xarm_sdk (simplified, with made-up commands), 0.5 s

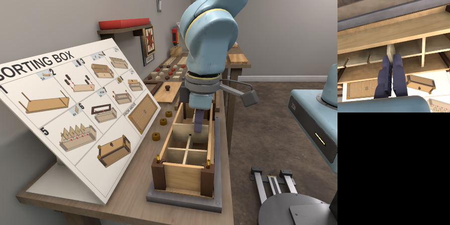R 472 218 78, 8 0 -100, 0 100 0, 4. Base. Camera 443 574 297, 23 -86 -46, -97 -22 -7
arm.set_servo_cartesian([472.0, 217.6, 78.0, -179.9, 4.6, 179.9])
arm.set_gripper_position(42)
base.move(0.0, 0.0, 0.0)

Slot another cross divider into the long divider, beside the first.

arm.set_servo_cartesian([472.0, 217.5, 69.2, -180.0, 4.7, 179.9])
arm.set_gripper_position(0)
